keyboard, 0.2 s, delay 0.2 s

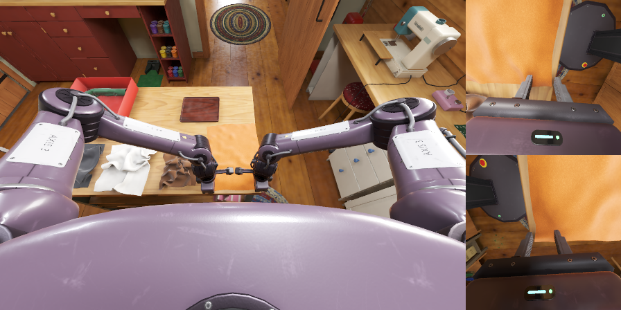R 108 720 229, 0 100 0, -3 0 100, 44. L -97 720 223, 0 100 0, 4 0 -100, 44. Base. Head 0 63. Camera 749, 0 89 46, 100 0 0

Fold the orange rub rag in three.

R> f7 L> f7
